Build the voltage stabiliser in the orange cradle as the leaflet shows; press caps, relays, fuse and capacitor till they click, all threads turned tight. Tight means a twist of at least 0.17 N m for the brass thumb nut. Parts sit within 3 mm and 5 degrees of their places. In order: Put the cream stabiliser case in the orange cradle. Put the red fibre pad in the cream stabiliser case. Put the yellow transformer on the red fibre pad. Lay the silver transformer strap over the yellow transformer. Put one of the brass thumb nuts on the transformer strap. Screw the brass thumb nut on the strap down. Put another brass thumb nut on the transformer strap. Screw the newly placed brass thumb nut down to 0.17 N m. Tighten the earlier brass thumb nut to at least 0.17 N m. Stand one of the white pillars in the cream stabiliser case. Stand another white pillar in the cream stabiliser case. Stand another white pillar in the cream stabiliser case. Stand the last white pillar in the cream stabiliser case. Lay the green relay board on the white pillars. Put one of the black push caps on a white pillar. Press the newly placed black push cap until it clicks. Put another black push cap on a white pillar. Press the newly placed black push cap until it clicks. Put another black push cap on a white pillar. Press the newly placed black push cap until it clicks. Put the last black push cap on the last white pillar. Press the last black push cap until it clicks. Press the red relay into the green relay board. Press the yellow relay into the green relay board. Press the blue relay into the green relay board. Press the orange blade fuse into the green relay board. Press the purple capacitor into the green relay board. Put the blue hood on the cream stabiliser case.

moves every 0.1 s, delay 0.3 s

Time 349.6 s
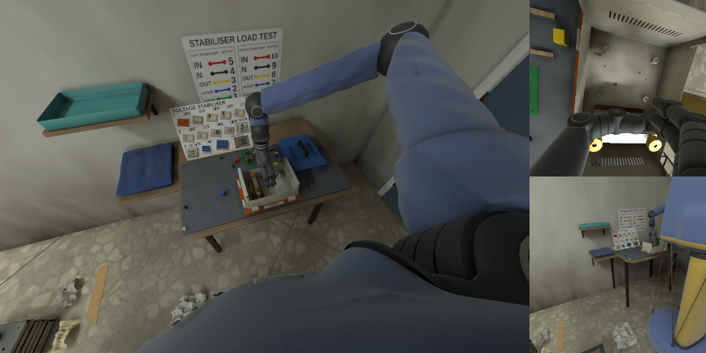C553 R499676383507599486540484410021t500522639i515565678m485567678e588544387 E483553

R500498498t500500498
hold
R499492499t500500497
R498482499t500500499
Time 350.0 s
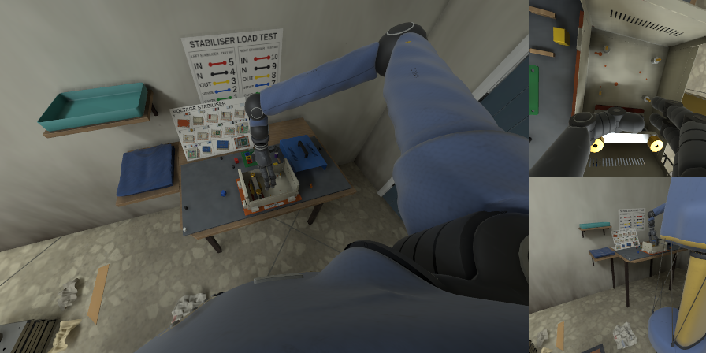C553 R499678382507599485540484410021t500522642i515565678m485567678e588544386 E483553

R494470497
R489462493t500500501
R480462489e485470501
R473469486t500500502e473465502
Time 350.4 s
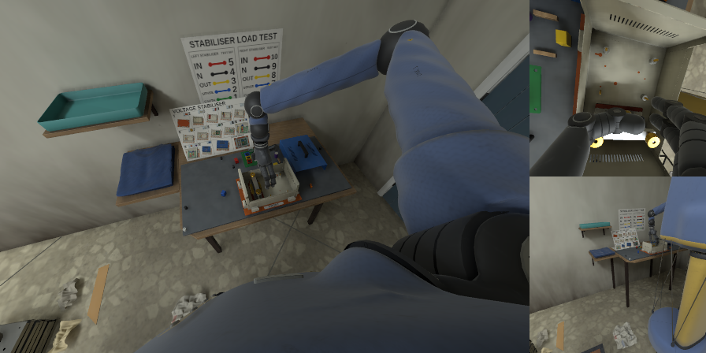C553 R498675382507599485540484410021t500522639i515565678m485567678e588543386 E483553

R462478482t500500502e463475504
R455488478500500500500t500500502e459493506
R450495475t500500501e454501507
R449498475t500500498
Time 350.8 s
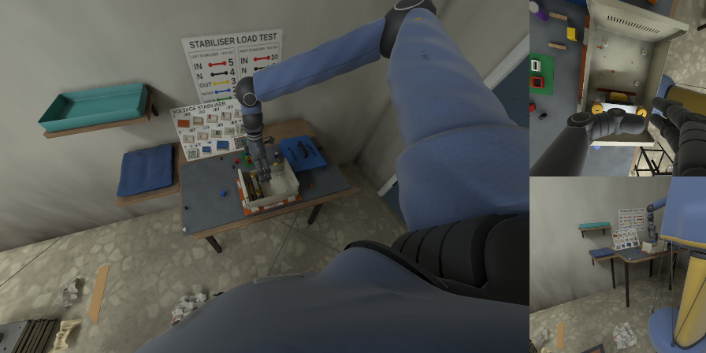C553 R491660379506599486540484410021t500522640i515565678m485567678e582531386 E483553

R450499475501500501500
R450498474
R450499474e449505500
R448499474
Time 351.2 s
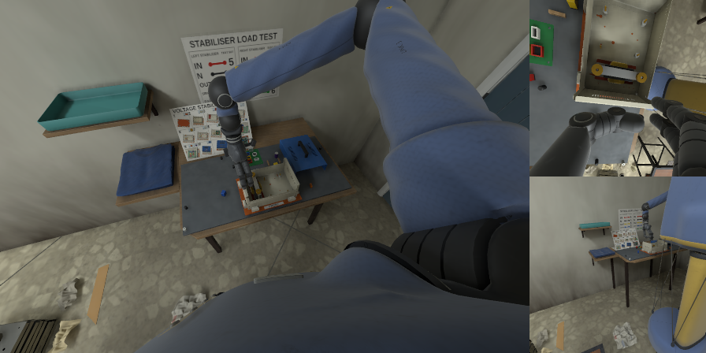C553 R471657369507599486540484410021t500522641i515565678m485567678e563528389 E483553

R448499475501499501500
R449499475t500500501
R450499475
R449501474t500500502e449505490
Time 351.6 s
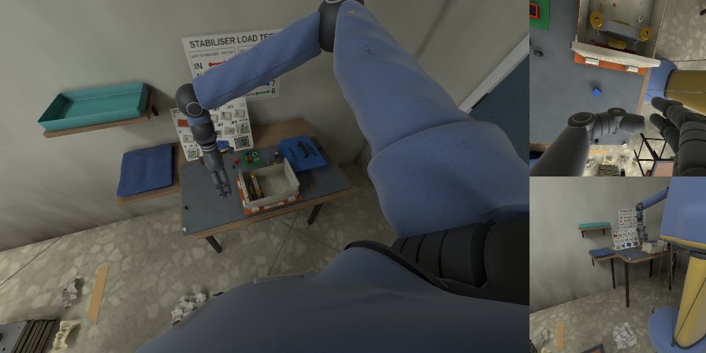C553 R450657359506599487540485410021t500522639i515565678m485567678e541530389 E483553

R450506474501500501500t500500502
R450510475t500500501
R455520478501500501500t500500498
R461529481
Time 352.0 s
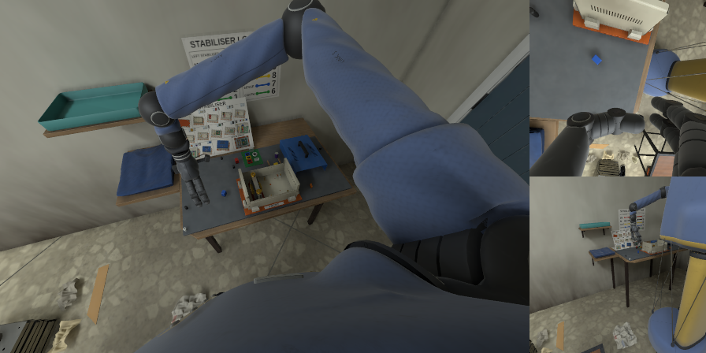C553 R428658349506599487541486410021t500522640i515565678m485567678e519533386 E483553

R470539484501500501500t500499498
R478545488e474532491
R487544493e482530493
R494537496e490527496
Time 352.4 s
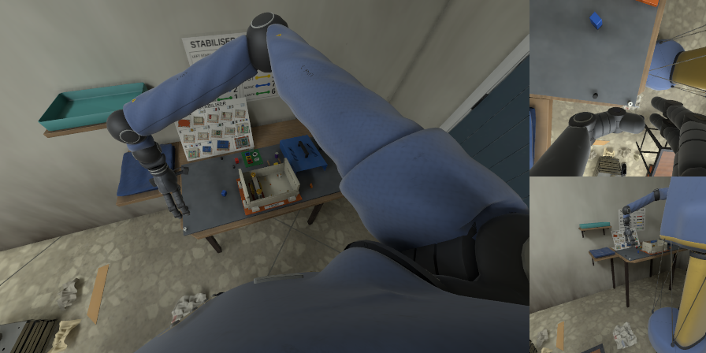C553 R409666340506599488541487410021t500522640i515565678m485567678e499541380 E483553

R499529498t500500501e497522498
R500520499e500515499
R500511499t500501502
Rt500501502
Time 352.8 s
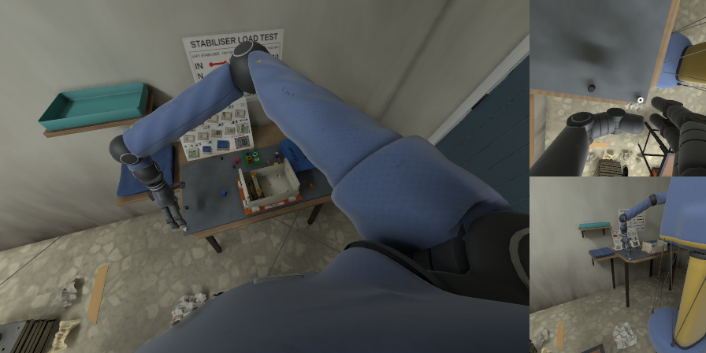C553 R403684337506599488541487410022t500521639i515565678m485566678e490553376 E483553

hold
Rt500500498
hold
hold
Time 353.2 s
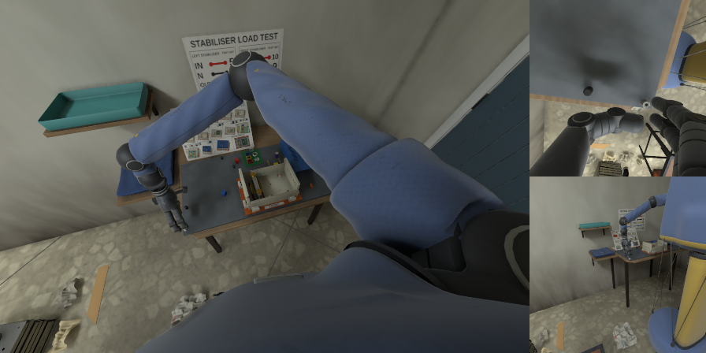C553 R402690337505599489541487410021t500522641i515565678m485566678e489556376 E483553

R501499500
hold
hold
Rt500500501
Rt500500502
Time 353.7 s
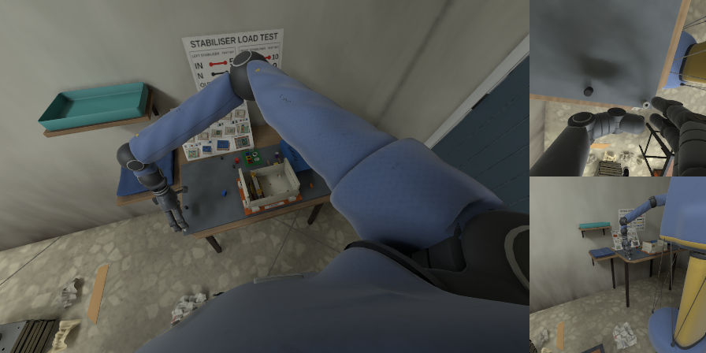C553 R403690337505599489541488410021t500522639i515565678m485566678e489556376 E483553

Rt500500502
Rt500500502
Rt500500501
Rt500500498
hold
Rt500500497
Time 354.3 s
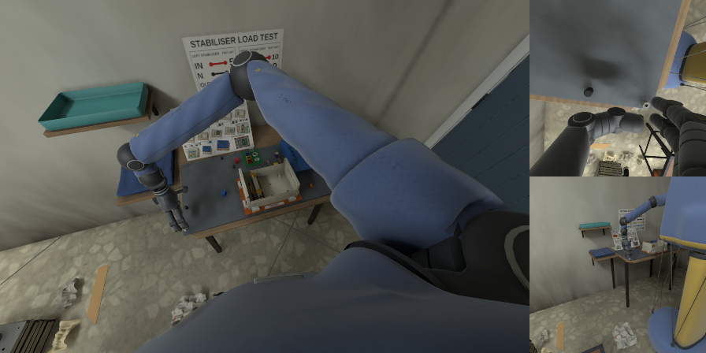C553 R403690337505599489541488410021t500522641i515565678m485566678e490556376 E483553

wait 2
R499504501t500500501
R497508503
R497509503t500500502
R498508502t500500502
R500507500t500500502
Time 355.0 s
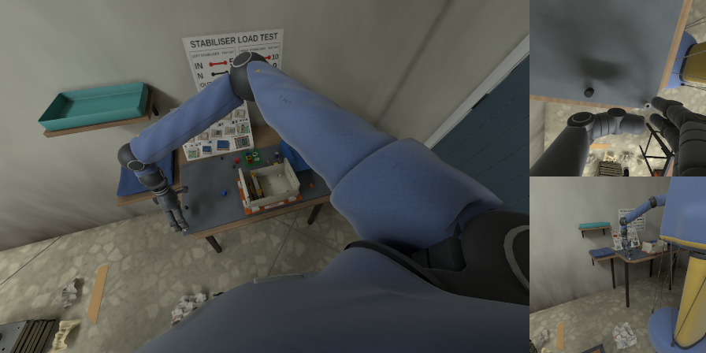C553 R403691338505599489541488410021t500522639i515565678m485566678e489557376 E483553

R500507499
R500507499t500500498
R500507499
R500505499
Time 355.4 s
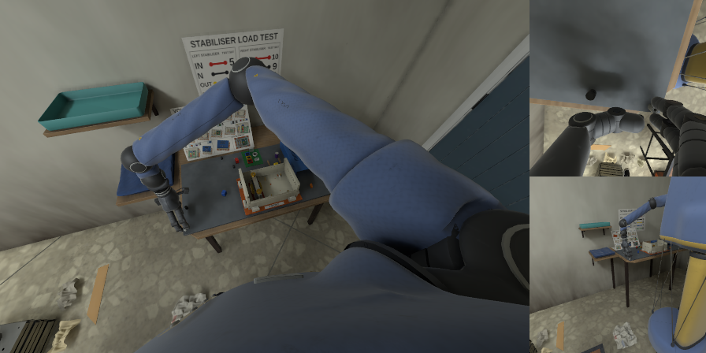C553 R402695339505599489541488410021t500522641i515565678m485567678e489559375 E483553

hold
Rm500499500
hold
R500501499502500501500t500500501
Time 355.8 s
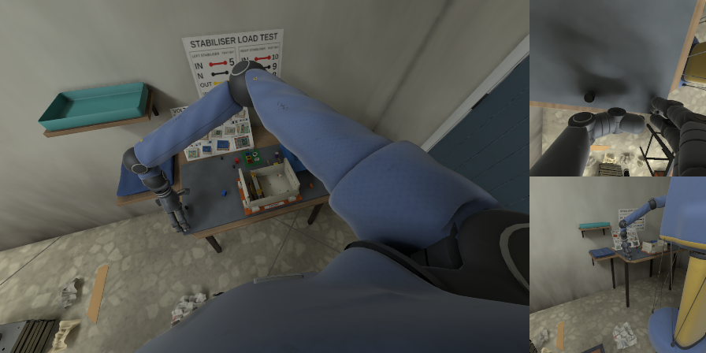C553 R402697339506599488541487410022t500522639i515565678m485567678e488561375 E483553

R500497499
R500493499t500500502
Rt500500502
R500496499t500500501i500501500
Rt500500498
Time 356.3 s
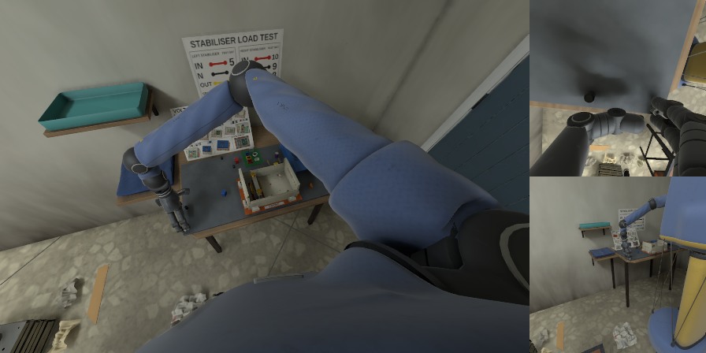C553 R402696339506599488541487410021t500522640i515565678m485567678e488561375 E483553

hold
R499498499
R500489499
R500477499
